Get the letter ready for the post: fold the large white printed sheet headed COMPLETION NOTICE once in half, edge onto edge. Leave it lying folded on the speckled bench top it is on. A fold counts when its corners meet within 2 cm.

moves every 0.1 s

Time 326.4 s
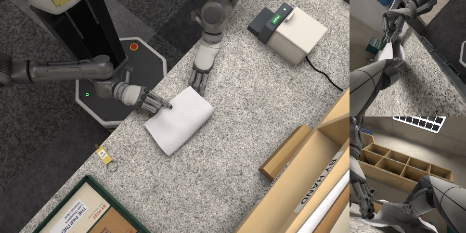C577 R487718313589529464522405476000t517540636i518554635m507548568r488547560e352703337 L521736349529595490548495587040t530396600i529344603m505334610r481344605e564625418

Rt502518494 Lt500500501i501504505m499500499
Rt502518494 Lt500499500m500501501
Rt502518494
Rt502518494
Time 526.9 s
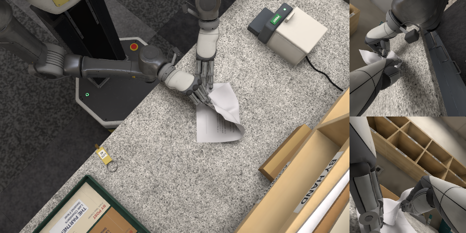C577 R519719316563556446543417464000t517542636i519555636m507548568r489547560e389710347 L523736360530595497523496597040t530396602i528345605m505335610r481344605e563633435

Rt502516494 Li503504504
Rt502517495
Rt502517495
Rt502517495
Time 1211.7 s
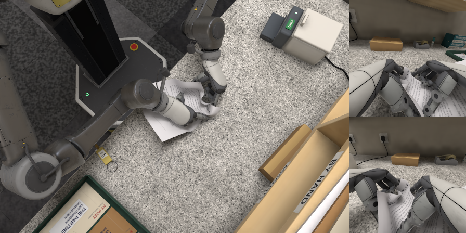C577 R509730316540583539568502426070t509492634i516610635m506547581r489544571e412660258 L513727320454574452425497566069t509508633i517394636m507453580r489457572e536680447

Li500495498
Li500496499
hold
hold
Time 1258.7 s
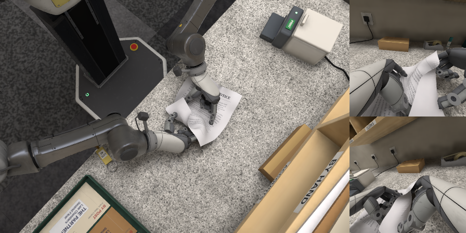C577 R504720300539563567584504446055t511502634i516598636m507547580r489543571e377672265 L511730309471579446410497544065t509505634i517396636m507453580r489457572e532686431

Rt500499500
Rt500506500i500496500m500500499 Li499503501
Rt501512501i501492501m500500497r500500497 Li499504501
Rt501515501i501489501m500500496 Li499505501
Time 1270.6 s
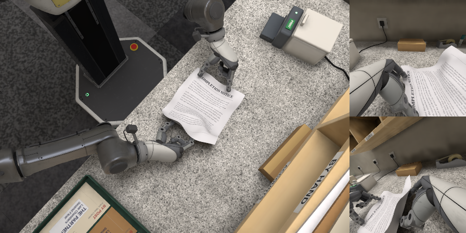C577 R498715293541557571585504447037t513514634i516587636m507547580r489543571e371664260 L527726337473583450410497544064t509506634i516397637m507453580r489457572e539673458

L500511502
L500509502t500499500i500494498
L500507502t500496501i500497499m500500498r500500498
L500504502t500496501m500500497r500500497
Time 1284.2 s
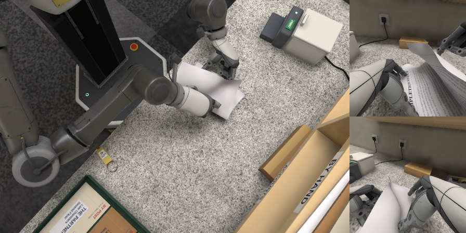C577 R516709318523590537584501446049t511506634i516595636m507547580r489543571e408673266 L528730340470579446410496544070t509508634i517391635m507453580r489457572e535674463

hold
Li499497499
Li499496499
hold
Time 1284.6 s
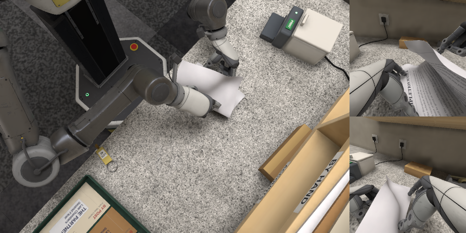C577 R516709318523590537584501446049t511506634i516595636m507547580r489543571e408673266 L528730340470579446410496544070t509508634i517390635m507453580r489457572e535674463

hold
Li499497499
hold
hold
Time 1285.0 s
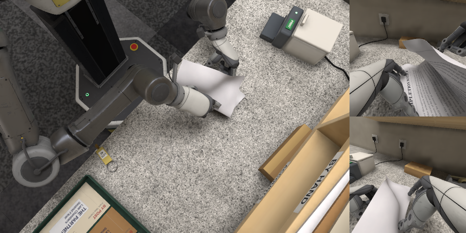C577 R516709318523590537584501446049t511506634i516595636m507547580r489543571e408673266 L528730340470579446411496545071t509508634i517389635m507453580r489457572e535674463

Lt500501500
hold
Li499498499
Li499500500
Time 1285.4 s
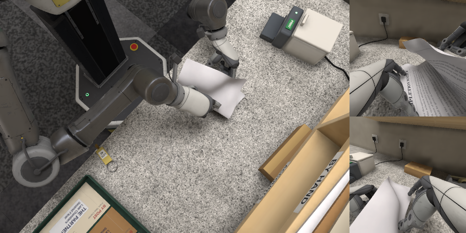C577 R516709318523590537584501446049t511506634i516595636m507547580r489543571e408673266 L528730340470579446411496545071t509508634i517389635m507453580r489457572e536674463

Lt500498501i500504501m500500499r500500498
Lt500497501m500500497r500500497
Lt500496501i500504501r500500497
Lt500497501m500500498r500499498
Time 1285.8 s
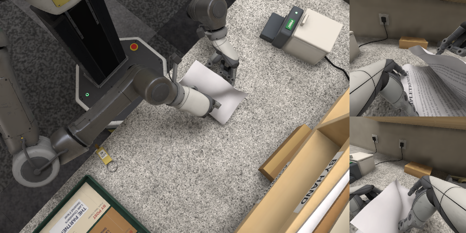C577 R516709318523590537584501446049t511506634i516595636m507547580r489543571e408673266 L528730340470579446410496544069t509508634i517391635m507453577r489457569e535674463

hold
hold
Lt500498500i499501500r500500501
Lm500500501
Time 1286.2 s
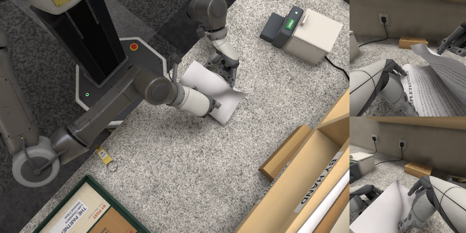C577 R516709318523590537584501446049t511506634i516595636m507547580r489543571e408673266 L528730340470579446410496544069t509508634i517391635m507453577r489456568e535674463

hold
Li499502501
Lm500500501
Lr500501501
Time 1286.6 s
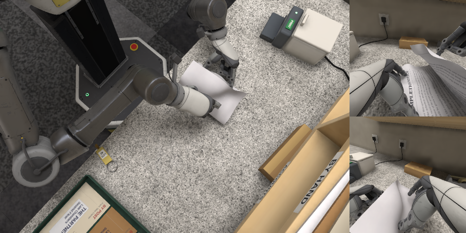C577 R516709318523590537584501446049t511506634i516595636m507547580r489543571e408673266 L528730340470579446410496544069t509508633i517392636m507453578r489457570e535674463

hold
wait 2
R499491501t500499500e504493495
R499483501t500504500i501496500m500500499r500500499
R499481501500501500500t500499500i500501500m499500500r500501500
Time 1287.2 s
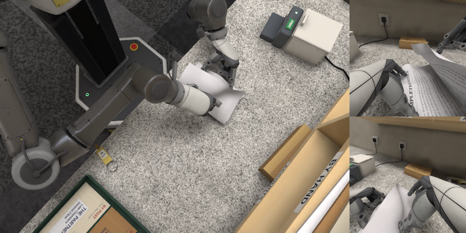C577 R516705318523590537584501445047t511507634i516593636m507547580r489543571e409671264 L528730340470579446410496544069t509508633i517392636m507453578r489457570e535674463

R500484502500502500500i500501500
R502487506499504501500i500503500m500500501
R504490510498507501500t500498500i500503500
R506493514498509501500r500499500
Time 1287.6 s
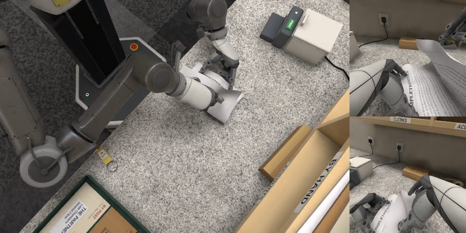C577 R517700321525591534579501439052t511505634i516597636m507547580r489544571e413671266 L528730340470579446410496544069t509508633i517392636m507453578r489457570e535674463

R508495517498510502500i500502500
R508501515
R506507511498502501500e515503509
R504513508498500501500
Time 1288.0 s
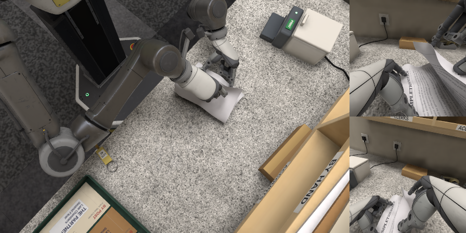C577 R521702326525592530574501433053t511504634i516598636m507547580r489543571e422675272 L528730340470579446410496544069t509508633i517392636m507453578r489457570e535674463

R503516507498500501500
R502517506
R502515505499500501500
R502514504499500501500
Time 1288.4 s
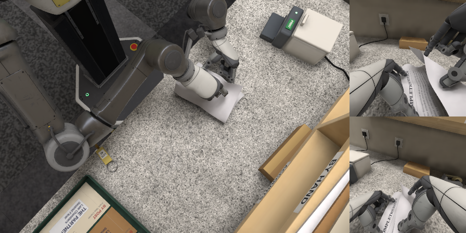C577 R522709329524593528575501433053t511504634i516598636m507547580r489543571e423677275 L528730340470579446410496544069t509508633i517392636m507453578r489457570e535674463

R502514502499500501500
R501514502499500501500e501502503
R500514502e501502503
R500513502499500500500
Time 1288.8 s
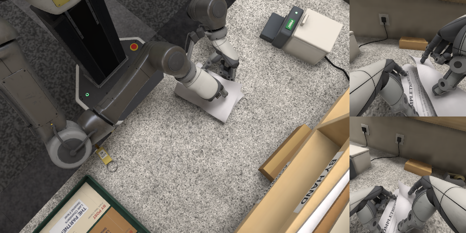C577 R523715330522594527574501433053t511504634i516598636m507547580r489543571e424679277 L528730340470579446410496544069t509508633i517392636m507453578r489457570e535674463

R500512502498500501500
R500511502
R499511501499500501500t500501500i500498500
R499511500t500506500i500494500m500500497r500501498
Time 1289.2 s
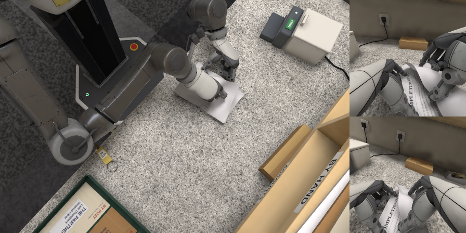C577 R523720330521595525574501433052t511505634i516597636m507547580r489543571e424681279 L528730340470579446410496544069t509508633i517392636m507453578r489457570e535674463

R499510500499500500500t500511500i501489500r500500497
R499509500498500501500t500510500m500500496r500500497
R499508500t500507500i500493500m500500497r500500497
R500505500t500505499i500495499m500500497r500500497
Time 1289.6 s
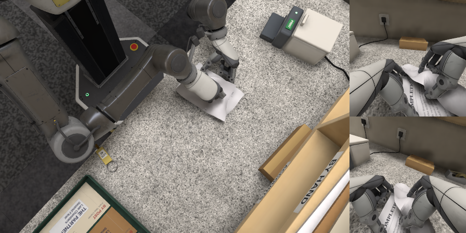C577 R523724330520595523574501433036t513515634i517587636m507547575r489544567e424682281 L528730340470579446410496544069t509507633i517392636m507453578r489457570e535674463

Rt500503499m500500497r500500497
R499500500i500498500m500500497r500501498
Rt500502500m500500499r500501500
Rm500500502
Rt500501500i500499500m500500503r500500502
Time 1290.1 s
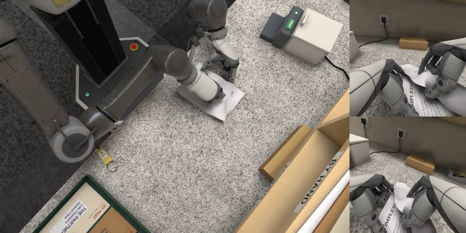C577 R523724330520595523574501433032t513518634i516584635m507547573r489544565e424682281 L528730340470579446410496544069t509507633i517392636m507453578r489457570e535674463

Rt500501500m500500503r500500502
Rm500500502r500499503
Rm500500502
hold
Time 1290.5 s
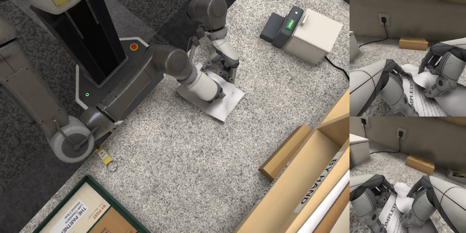C577 R523724330520595523574501433031t513518634i517584635m507547577r489544568e424682281 L528730340470579446410496544069t509507633i517392636m507453578r489457570e535674463

Rr500500501
Rm500500501
hold
Rr500500501
R499499500
R499495500t499493501i500506501m500500501r500500501e502496497
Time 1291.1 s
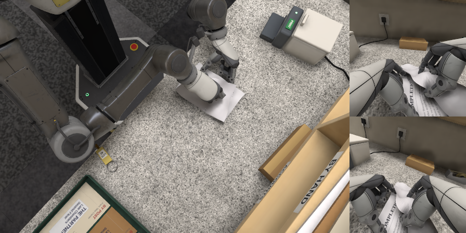C577 R523724330520595523574501433032t513518634i517584635m507547578r489543569e424682281 L528730340470579446410496544069t509507633i517392636m507453578r489457570e535674463

R499491500501500499500t497482501i499518501m500500502r500500502e501495495
R498489499t497478500i500523500
R498489499502500499500t497484499
R499488500
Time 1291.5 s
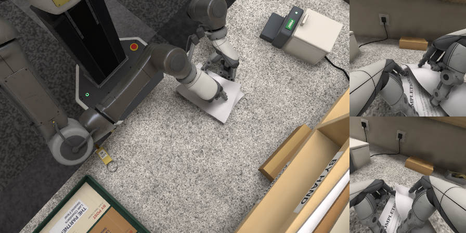C577 R523720330521594525574501433066t509495634i516608636m507547580r489543571e424681279 L528730340470579446410496544069t509507633i517392636m507453578r489457570e535674463

R499487500501500499500t499496499i500503499
R499486499501500499500t499495499i500505499
R498485499501500499500
R497485498501500499500
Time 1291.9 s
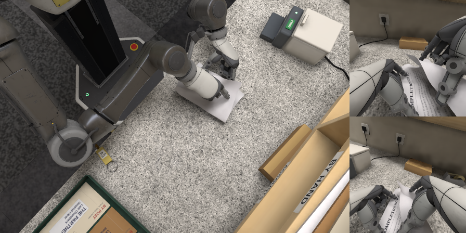C577 R523714330522594527574501433074t509490633i516612634m507547580r489543571e424680278 L528730340470579446410496544069t509507633i517392636m507453578r489457570e535674463

R497484497502500499500e500493493
R497484497502500499500e500492492
R496484497501500499500
R496485496501500499500
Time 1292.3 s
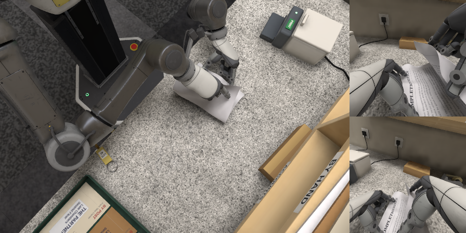C577 R522708329524593528574501433074t509489633i516612634m507547580r489543571e424677275 L528730340470579446410496544069t509507633i517392636m507453578r489457570e535674463

R496485495501500499500
R495485494501500499500
R495486494501500499500
R495487493502500499500
